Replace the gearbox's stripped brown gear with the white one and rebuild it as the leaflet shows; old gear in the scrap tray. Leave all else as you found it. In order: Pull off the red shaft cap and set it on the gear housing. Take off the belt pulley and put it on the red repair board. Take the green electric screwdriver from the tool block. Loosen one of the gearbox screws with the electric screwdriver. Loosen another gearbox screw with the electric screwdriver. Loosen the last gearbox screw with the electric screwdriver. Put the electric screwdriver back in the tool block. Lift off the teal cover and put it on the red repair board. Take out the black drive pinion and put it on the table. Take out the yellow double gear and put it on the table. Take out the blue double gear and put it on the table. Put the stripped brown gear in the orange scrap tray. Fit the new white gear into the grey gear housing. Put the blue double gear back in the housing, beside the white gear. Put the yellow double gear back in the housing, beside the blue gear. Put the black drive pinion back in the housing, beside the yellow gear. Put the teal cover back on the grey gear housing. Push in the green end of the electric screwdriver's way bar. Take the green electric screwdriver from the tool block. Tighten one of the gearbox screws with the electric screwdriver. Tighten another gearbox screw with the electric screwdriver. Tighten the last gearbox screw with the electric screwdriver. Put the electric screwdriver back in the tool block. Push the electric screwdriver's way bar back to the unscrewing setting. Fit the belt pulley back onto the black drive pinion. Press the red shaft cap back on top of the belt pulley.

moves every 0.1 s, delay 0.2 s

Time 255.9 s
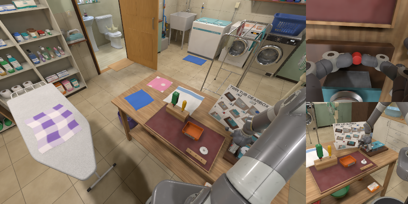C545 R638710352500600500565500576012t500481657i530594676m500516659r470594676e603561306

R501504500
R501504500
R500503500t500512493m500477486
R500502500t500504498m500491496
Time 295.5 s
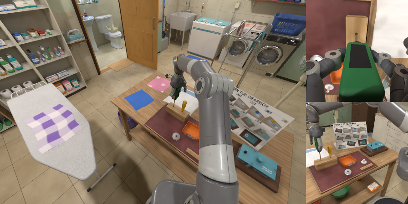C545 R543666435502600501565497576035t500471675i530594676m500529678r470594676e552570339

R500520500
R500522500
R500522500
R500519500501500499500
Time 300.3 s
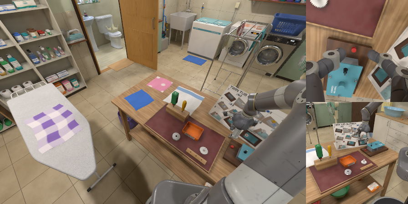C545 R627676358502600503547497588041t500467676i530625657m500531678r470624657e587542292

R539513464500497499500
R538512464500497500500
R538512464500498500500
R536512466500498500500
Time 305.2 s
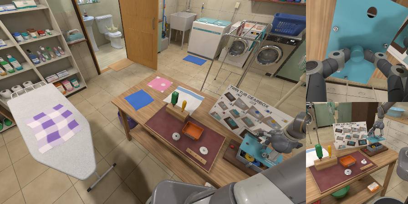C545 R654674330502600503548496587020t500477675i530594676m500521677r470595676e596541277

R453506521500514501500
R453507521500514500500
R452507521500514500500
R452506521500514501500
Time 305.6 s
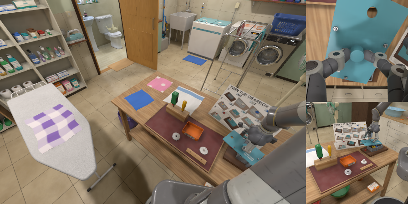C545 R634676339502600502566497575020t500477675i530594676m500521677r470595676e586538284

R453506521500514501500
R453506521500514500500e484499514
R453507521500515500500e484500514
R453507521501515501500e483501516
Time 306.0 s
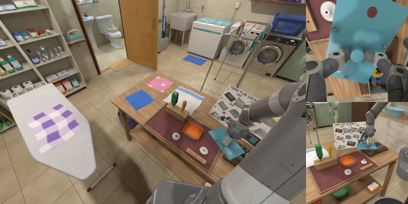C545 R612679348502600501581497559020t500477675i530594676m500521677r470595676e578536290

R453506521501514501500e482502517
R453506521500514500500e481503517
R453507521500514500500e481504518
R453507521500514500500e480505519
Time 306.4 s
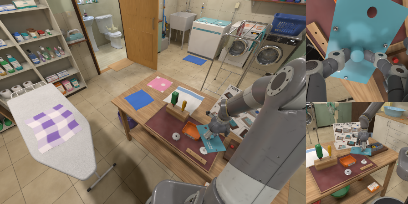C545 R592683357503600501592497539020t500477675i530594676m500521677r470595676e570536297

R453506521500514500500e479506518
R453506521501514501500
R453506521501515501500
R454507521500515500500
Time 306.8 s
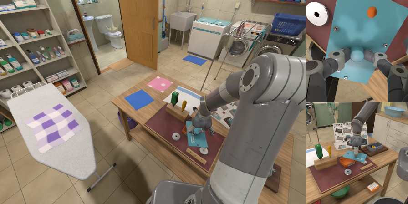C545 R571686366503600500598497518020t500477675i530594676m500521677r470595676e561539305

R454508522500514500500
R455509524501514500500
R458511528501514500500
R462514531500513501500
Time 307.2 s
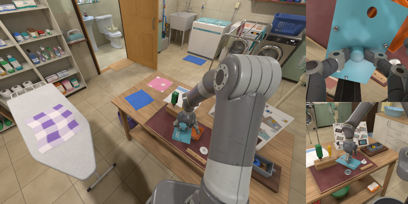C545 R550689375503600499600497495020t500477675i530594676m500521677r470595676e550543314

R467517535500512501500
R472519537501512500500e483528528
R475519536501511500500e485529526
R479520532501509500500e486529523
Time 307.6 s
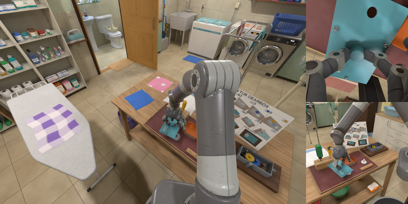C545 R533695388503600498597497475020t500477675i530594676m500521677r470595676e540552325

R486520521501506500500e490524517
R494518509
R499510503502501501500
hold
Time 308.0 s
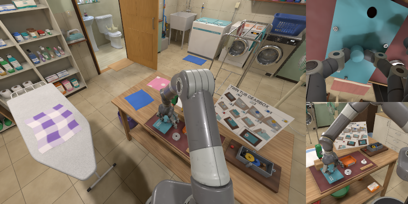C545 R524704401503600498592496461020t500477675i530594676m500521677r470595676e533565335

hold
hold
R501502499500500499500
R501504499
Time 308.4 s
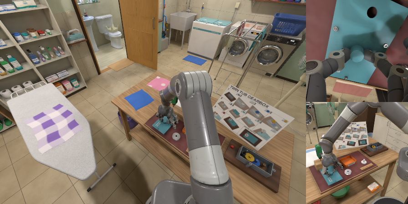C545 R523707403502600499592498460020t500477675i530594676m500521677r470595676e533566336

R501504499
R501503500499500500500t500521491m500468485
Rt500507497m500489496
R500501500t500499500m500501500
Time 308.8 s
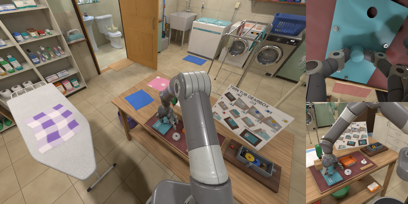C545 R524709402503600499592497460020t500477675i530594676m500521677r470595676e533567336

Rt500498500m500502500
Rt500497500m500503500
Rt500496500m500503500
Rt500492500i500514492m500508500r500515492
Rt500490501i500520489m500507501r500519489
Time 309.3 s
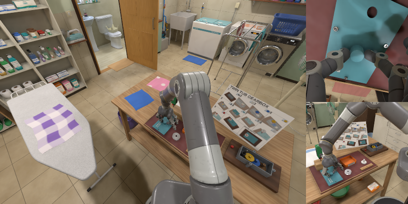C545 R524709402503600498592497460026t500475675i530594676m500524677r470595676e533568337

Rt500490501i500522487r500519489
R500497500t500492501i500514491r500516489
R500489500t500494501i500512491r500512491
R500478500t500500501r500508493
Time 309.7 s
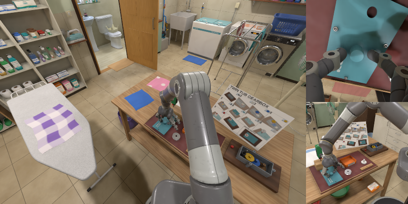C545 R524709402503600498592497460040t500467675i530612667m500531678r470612667e533568337

R501470499t500503500i500506495
R505468497500499500500t500506500m500495500r500503497
R515471493500496500500t500511500
R526477487500492500500t500505500m500495500
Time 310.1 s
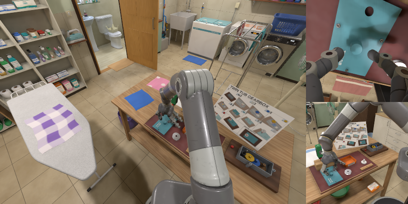C545 R524701402503600498592497460044t500463676i530624658m500531678r470622660e533562333

R537487480499489500500t500506500m500495500
R544495476499487499500t500502499m500497499r500503497
R548499475499486499500t500508498i500497502m500489497r500501499
R548499475499486500500t500501500i500500499m500498500r500503497e530488486
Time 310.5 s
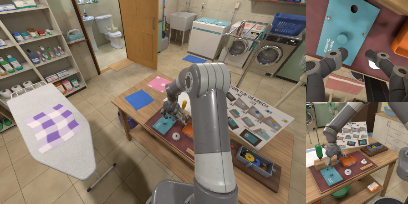C545 R532691398503600499595497468032t500470676i530624657m500526678r470621660e540553326

R547498475500486500500t500506499i500497502m500492498r500502498e531489485
R547499475500486500500t500499501i500502498m500504502r500505496
R547499474499487499500i500502499m500504501
R548499474499487499500
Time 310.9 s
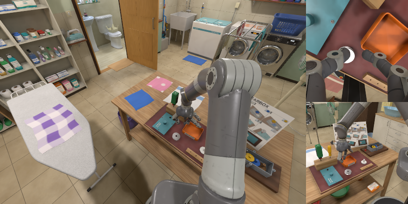C545 R555690386504600500600496492022t500475675i530623658m500520677r470620661e552548320

R547499475500486500500r500504496
R548499475500486500500
R548498475499486499500
R547499474499487499500r500504496
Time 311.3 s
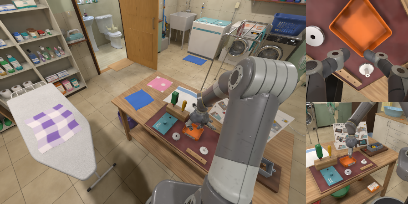C545 R577690375504600501599496514025t500474676i530625657m500523678r470623659e563544313

R547499475500487500500r500503497
R548499475500486500500e528499481
R548499475500486499500e527500481
R547499475500486499500
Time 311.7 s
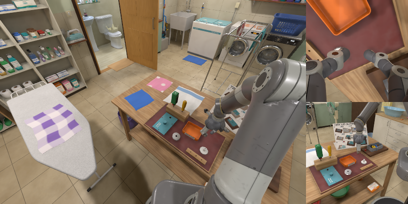C545 R598689364504600501594495534026t500474676i530625657m500523678r470622660e574542305

R547499475500487500500
R548498474500487500500r500503497
R547499474500486499500
R546499475500486499500
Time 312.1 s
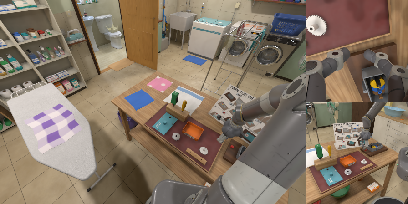C545 R619689353505600503584495554026t500474676i530625657m500524678r470621660e586543297

R544499477500487500500r500503497
R539499480500489500500
R529499484500492499500r500503497
R518499490500495499500r500503497
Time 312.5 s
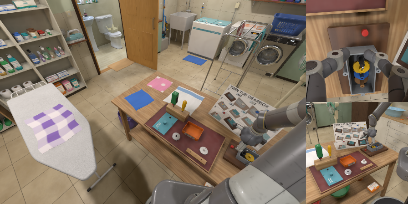C545 R639688343504600504571494570026t500474676i530625657m500524678r470620662e596545288

R508499496r500506495
R502500499
hold
hold
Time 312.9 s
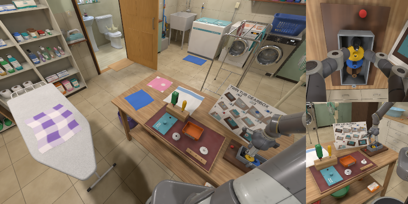C545 R648688338504600504565494576026t500474676i530625657m500524678r470618663e601547284

R499508500
R499516501
R500520501e512511503
R500519500e512511502
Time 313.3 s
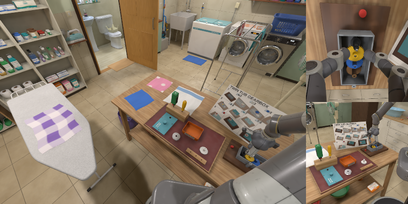C545 R648689338505600504565494576026t500474676i530625657m500524678r470624657e601547285

R500514499e508508504
R500509500t500504500m500496500e504504504
R500505501t500505500m500495500e502503502
R500502500t500505500e500501501
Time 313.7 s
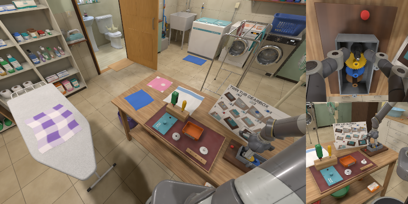C545 R648697338504600504565494576026t500474676i530625657m500524678r470624657e605552287

Rt500505500m500495500
Rt500505500m500495500
Rt500502500m500499500
Rt500503499i500499501m500496498r500499500
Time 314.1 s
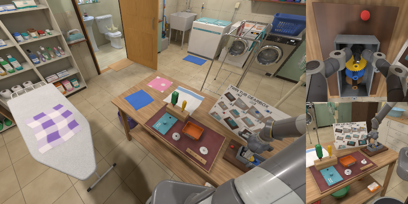C545 R648699338504600504565494576016t500479676i530625657m500519678r470624657e606552288

R500498500t500505498i500496504m500491497r500496503
R500490500t500507497i500492507m500488495r500492506
R500480500i500491507r500492506
R499472500t500508497i500492507m500490496r500492506
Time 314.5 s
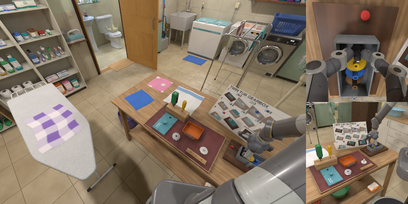C545 R648698338504600504565494576012t500481676i530624658m500516678r470622659e606552287

R499467500i500492506r500492506
R500465500500500501500i500492505r500492505
R500464500i500492505r500492505
R498465498500499501500i500493504r500492505
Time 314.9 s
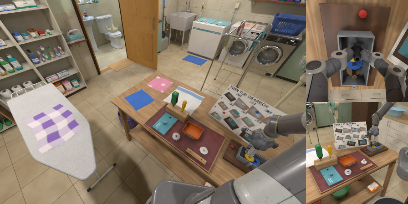C545 R648687338505600504565494576010t500482675i530614666m500515677r470613666e600546283

R492470496500497500500i500492504r500492505
R481489490500493500500i500493504r500492504
R471510484499489500500i500493503r500492504
R468528482499488500500i500494503r500493503
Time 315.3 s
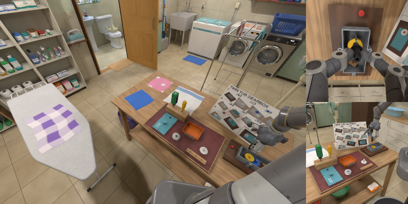C545 R646672337504600505563493577010t500482675i530604672m500515677r470604672e592539278

R469537483500489500500
R469541483500489501500
R470541484500489501500
R471539485500490500500
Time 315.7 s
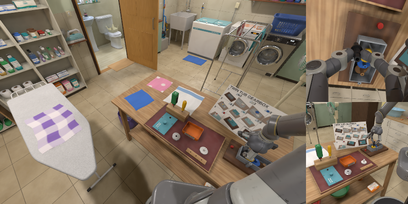C545 R634682330504600505549494587010t500482675i530597675m500515677r470595676e590538277

R474534486500491499500
R480526489500493500500
R486518492500495500500
R493509496500497500500
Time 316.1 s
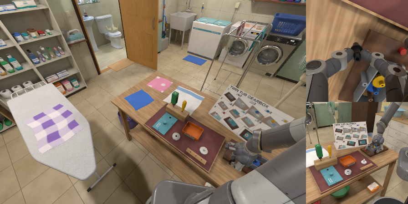C545 R621699323503600505535494594010t500482675i530596676m500515677r470595676e595542282

hold
hold
hold
R501502500499500500500
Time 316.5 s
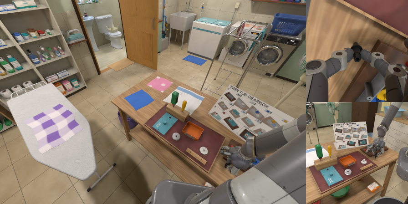C545 R617704321502600506530494595010t500482675i530596676m500515677r470595676e596544285

R501504501
R500505501499500499500
R500504500t500506498i500499500m500492498
Rt500502499m500497499
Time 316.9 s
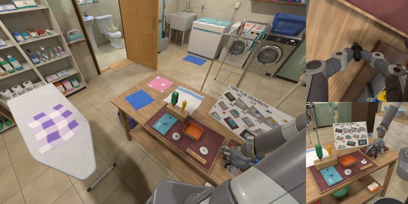C545 R618705321502600505530495595010t500482675i530596676m500515677r470595676e597544286

R500501500t500499500i500501500m500501500
Rt500497500i500501500m500502499
R500501500t500496500m500503500
Rt500495500m500504500
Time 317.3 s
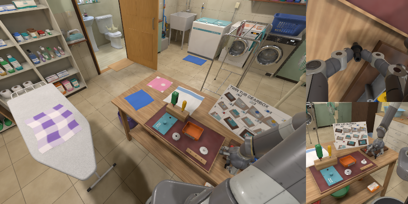C545 R617706321503600504530495595012t500481676i530596676m500517678r470595676e596545288

Rt500495500i500514492m500505500r500514493
Ri500520488m500504500r500517491
R500498500i500522486r500521488
R500490500i500516489r500518488
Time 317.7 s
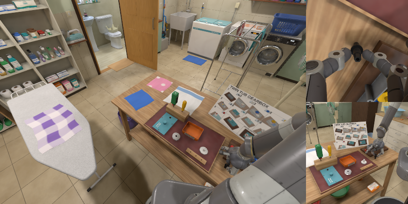C545 R618707321503600504530495595022t500476676i530602673m500521677r470601673e596545288

R500481500t500499500i500510492r500513490
R500473500
R502469500500502501500t500504500i500503497m500497500r500504496e487484474
R508468502500506501500e487487477
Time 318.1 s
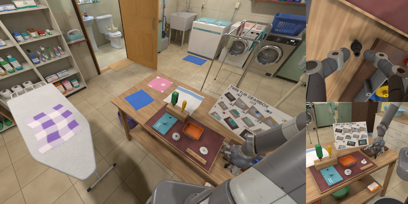C545 R618701321503600504530495595025t500475676i530622660m500523678r470621660e594542285

R515471504499511501500m500496500e488490485
R519480506499515501500t500502499m500497499r500504497
R522491507499517501500t500509497i500501499m500487495r500501499
R524500507499517501500t500502500i500503497m500498500r500503497
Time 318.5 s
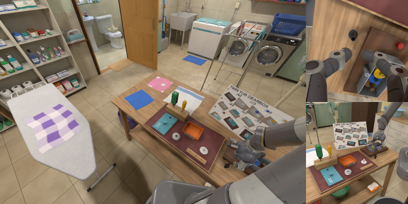C545 R622687322503600503541496591018t500478676i530621660m500520677r470621660e588536276

R523505507499517501500t500507498i500501499m500490497r500499501
R523506507499517500500t500497502i500504496m500506503r500502498
R523507507500517500500i500505496
R523507507500517500500
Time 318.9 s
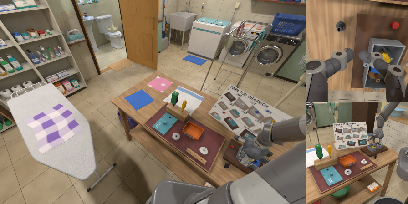C545 R632688325502600501564498577005t500483674i530620661m500512675r470623658e591539278

R523507506500517501500r500504496
R523507507500517501500
R523507506499517500500r500505496
R523506506500517500500r500505496
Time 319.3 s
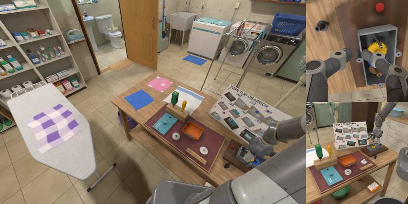C545 R642691328501600500582499557015t500480676i530624657m500518678r470621660e597544283

R522506507500517500500r500503497
R520506506500515501500
R517505505500512501500
R510503502500507500500r500503497
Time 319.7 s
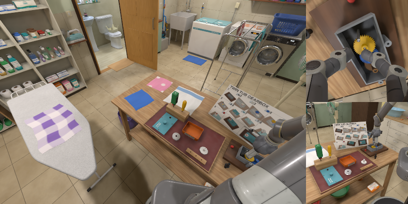C545 R652694331500600499594501534015t500480676i530625657m500518678r470624658e602550288

hold
hold
hold
R500507501501500499500
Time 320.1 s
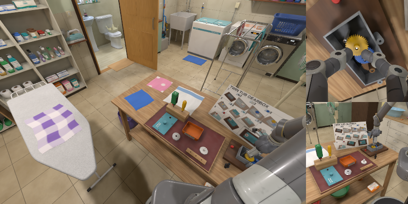C545 R655695332499600499597502525015t500480676i530625657m500518678r470622659e605553290

R499513501
R499513500
R500509500t500504500m500497500r500502498
R500505500t500505500m500496500
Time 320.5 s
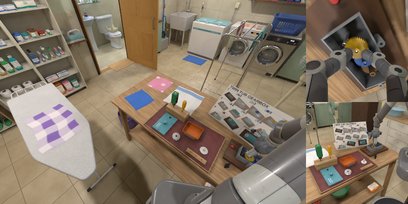C545 R655698332500600500597500525015t500480676i530625657m500518678r470623659e606554291

R500502500t500505500m500496500
R500502500t500501500m500499500
Rt500503498i500498501m500495498r500502498
Rt500506497i500495504m500491496r500498501
Rt500508497i500493506m500488495r500494505
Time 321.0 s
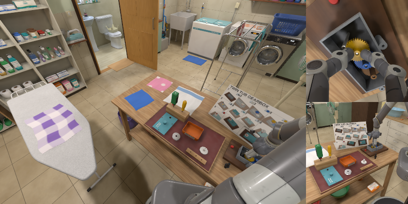C545 R655700332499600500597501525011t500482676i530625657m500517678r470622660e607555291

R500500500i500492506m500489496r500492506
R500491500i500492506r500494505e498495494
R500480500i500492506r500495503
R500470499i500492505r500498501
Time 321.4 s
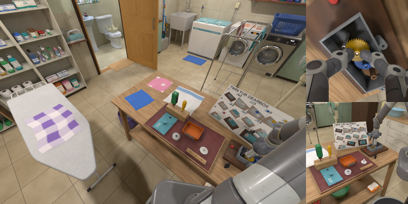C545 R655700332499600500597501525009t500483676i530616664m500515677r470612667e607555291

R500466498i500492505r500498501
R501469490500503500500i500492505r500495503
R501475479500505500500i500492505r500494504
R502488464500508501500i500492505
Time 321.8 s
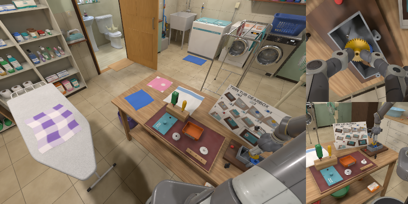C545 R655687331500600500597500525009t500483676i530607670m500515678r470608670e602549287

R503501452500511501500i500493504r500497502
R504511447500512500500r500499500
R504517448500512500500
R503523451500512500500
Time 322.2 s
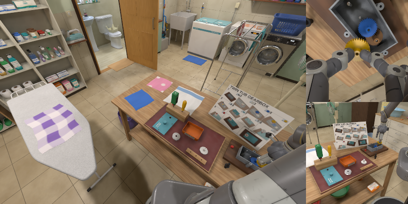C545 R657683314500600501599500511009t500483676i530599675m500515678r470603673e598543279

R503528454499511500500i500499500r500497501
R503530458499510500500e519512485
R503530463500509500500i500499500r500496502e520513485
R502526475i500498501r500496502
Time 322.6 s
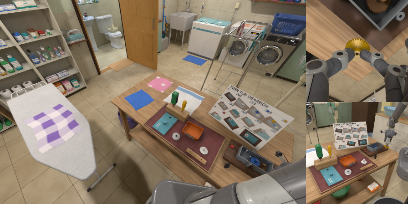C545 R658694293500600500600500494009t500483676i530597676m500515678r470601674e602545273

R501521489500502500500
R500512497
hold
R500500500500500499500r500498501
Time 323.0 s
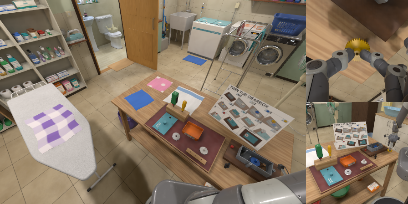C545 R659705284499600501599501487009t500483676i530595676m500515678r470597676e610551269

hold
hold
R498501500
R496502500
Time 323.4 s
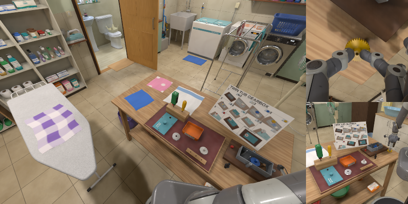C545 R659705284500600501599500487009t500483676i530595677m500515678r470595676e611551269

R497504500
R499506500t500505498m500492497
Rt500502499m500497499
R500500500t500499500m500501500
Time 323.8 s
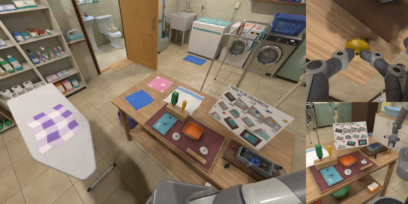C545 R658707284500600501599500487009t500483676i530595677m500515678r470595677e611552269

Rt500498500m500502500
Rt500497500m500502500
Rt500498500
Rm500501500
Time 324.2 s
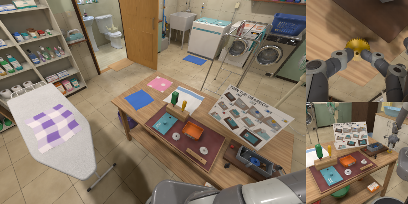C545 R658707284500600501599500487012t500482676i530594677m500517678r470595677e612552270

Rt500499500i500513493r500512493
R500498500t500499500i500517491m500501500r500517491
R500490500i500519489r500519489
R500480501t500497500i500516489m500503500r500516489
